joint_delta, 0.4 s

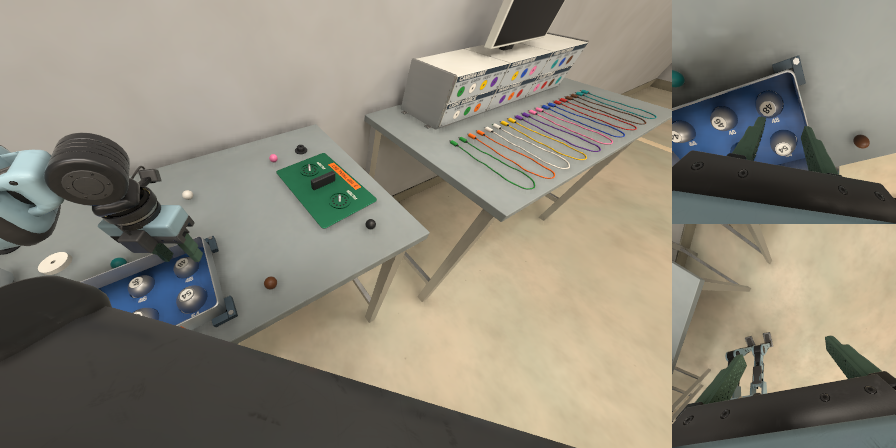R joints 14 121 35 104 -56 99 -150, 410 -402 1150, 0 0 -100, 0 -100 0, 110. L joints 93 87 -67 134 88 -89 61, 345 377 901, 0 -1 -100, 24 -97 1, 51. Torso joints 391. Base. Camera 194 19 1288, 61 15 -78, 25 -97 0

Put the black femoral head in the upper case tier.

R500499500500500500500500 L557267471425472429642497 B500500500
